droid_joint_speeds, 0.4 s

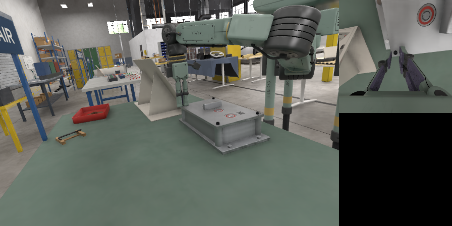R joints -19 107 77 108 70 97 118, 581 -276 953, 0 0 -100, 49 87 0, 19. Torso joints 615. Base. Camera 1070 247 1139, -60 -74 -30, -75 65 -12

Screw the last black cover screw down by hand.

[-0.06, 0.15, 0.10, 0.02, -0.11, -0.13, -2.18, 0.84, 0.002, 0.000, 0.000, 0.000]
